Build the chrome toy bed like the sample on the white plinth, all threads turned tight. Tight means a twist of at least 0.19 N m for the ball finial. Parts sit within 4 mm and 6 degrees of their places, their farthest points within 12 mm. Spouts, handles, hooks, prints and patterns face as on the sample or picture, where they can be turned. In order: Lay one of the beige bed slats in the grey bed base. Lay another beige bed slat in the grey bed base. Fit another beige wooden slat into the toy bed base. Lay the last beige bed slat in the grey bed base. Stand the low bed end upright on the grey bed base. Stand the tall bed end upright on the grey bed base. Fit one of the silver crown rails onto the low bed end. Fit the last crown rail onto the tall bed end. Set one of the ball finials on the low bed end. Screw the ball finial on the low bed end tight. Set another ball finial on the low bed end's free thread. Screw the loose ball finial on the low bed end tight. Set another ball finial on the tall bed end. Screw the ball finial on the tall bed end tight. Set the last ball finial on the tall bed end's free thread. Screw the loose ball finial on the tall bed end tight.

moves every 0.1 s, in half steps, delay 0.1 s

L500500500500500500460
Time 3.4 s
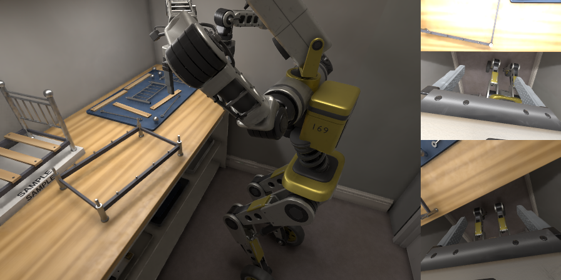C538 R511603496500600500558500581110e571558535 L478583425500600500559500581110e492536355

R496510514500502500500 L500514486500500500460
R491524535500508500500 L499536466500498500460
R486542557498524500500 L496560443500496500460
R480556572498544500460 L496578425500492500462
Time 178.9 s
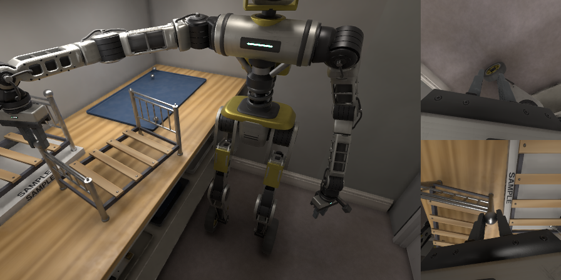C538 R374613386500600500400500492037e418559443 L621733410500600500407500462030e625615444

R498500500500390502500
R498498500500390502500
R500498500500390500500
R500500498500388500500
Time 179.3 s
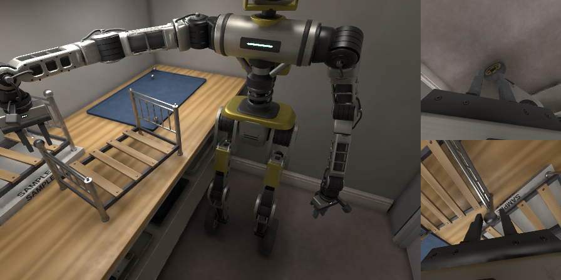C538 R374613386500600500439500421037e417559443 L621733410500600500407500462030e625615444

R500500498500388500500
R500500500500390500500
R500500500500390500500
R500500500500390500500
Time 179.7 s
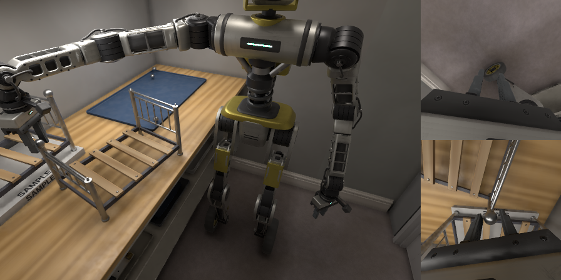C538 R374613386500600500518500402037e418559443 L621733410500600500407500462030e625615444

R500500500500390500500
R500500500500390500500
R500500500500390500500
R500500500500390500500
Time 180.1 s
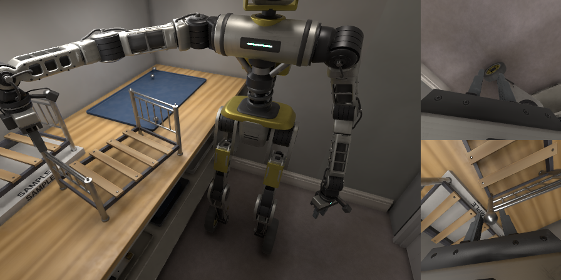C538 R374613385500600500585500447037e418558443 L621733410500600500407500462030e625615444

R500500500500390500500
R500498500500390500500
R500498500500388500500
R500500500500388500500
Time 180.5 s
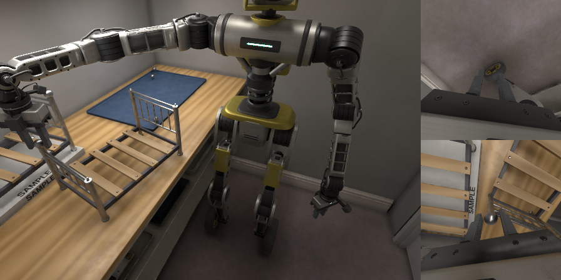C538 R374613385500600500596500528037e418558443 L621733410500600500407500462030e625615444

R500500500500390500500
R500500500500390500500
R500500500500390500500
R500500500500390500500
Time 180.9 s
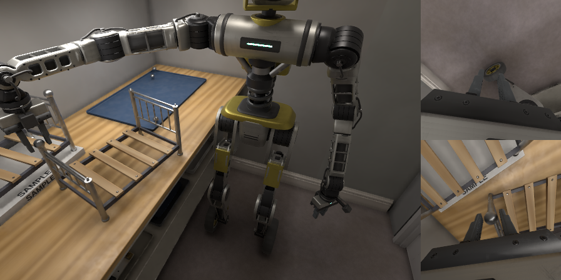C538 R374613386500600500544500590037e418558443 L621733410500600500407500462030e625615444

R500500500500390500500
R500500500500390500500
R500500500500398500500
R500500500500436500500
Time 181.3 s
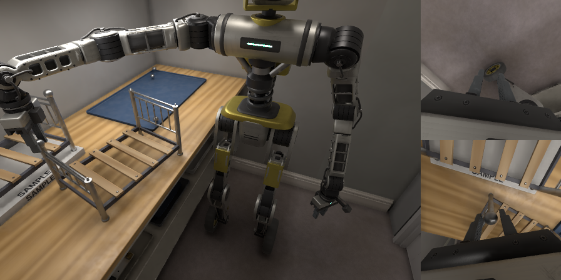C538 R374613386500600500464500593037e417558443 L621733410500600500407500462030e625615444

R500500500500476500500
hold
R500500500500500500481
hold
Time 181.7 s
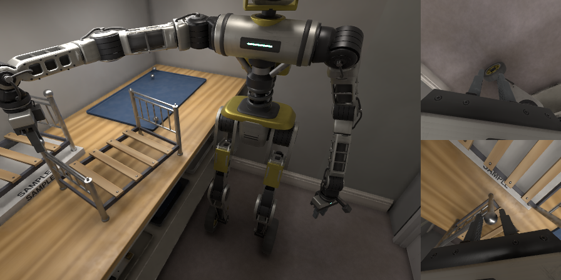C538 R374613386500600500446500584037e417558443 L621733410500600500407500462030e625615444

hold
hold
R500500500500508500500
R500500500500548500500
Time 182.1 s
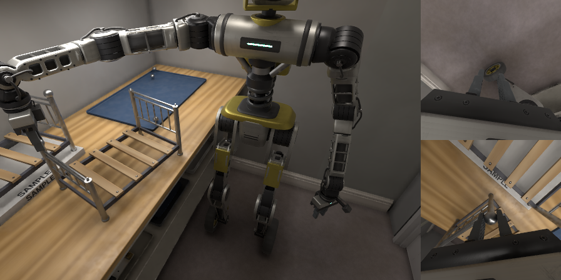C538 R374613386500600500447500585026e417558443 L621733410500600500407500462030e625615444

R500502500500588500490
R500502500500606500500
R500502500500606500500
R500502500500584500500
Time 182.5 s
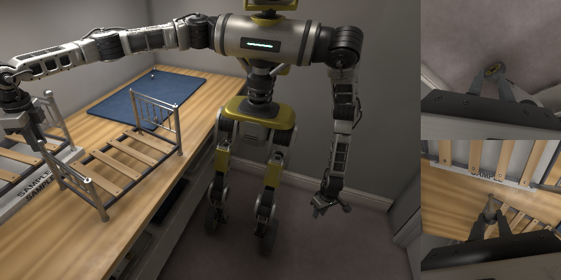C538 R374613386500600500507500600025e418558443 L621733410500600500407500462030e625615444

R500500500500466500500
hold
hold
hold
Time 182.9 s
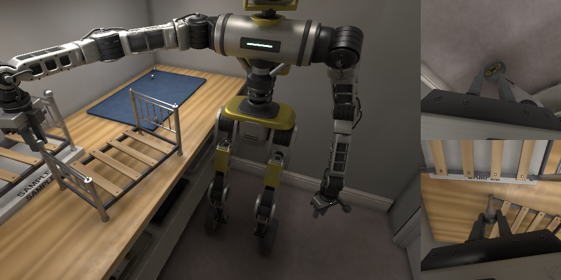C538 R374613386500600500503500600025e417558443 L621733410500600500407500462030e625615444

hold
R500500500500496500514
hold
hold
hold
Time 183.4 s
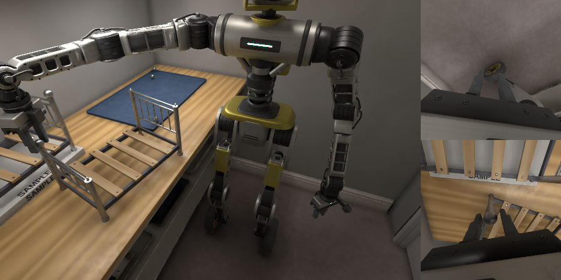C538 R374613385500600500501500600039e417558443 L621733410500600500407500462030e625615444

R500492500
R502472500
R505456505502502500500
R512452516502506500500
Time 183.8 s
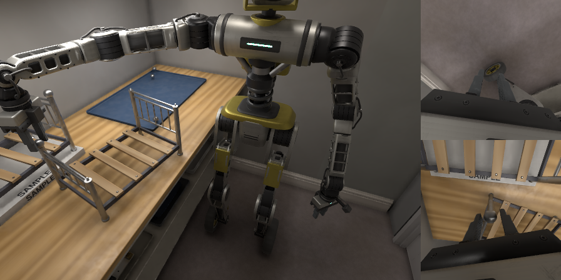C538 R374609386500600500501500600039e417556444 L621733410500600500407500462030e625615444

R517460524502510502500
R520480533504514503500
R516494528504512503500
R508500513502506500500
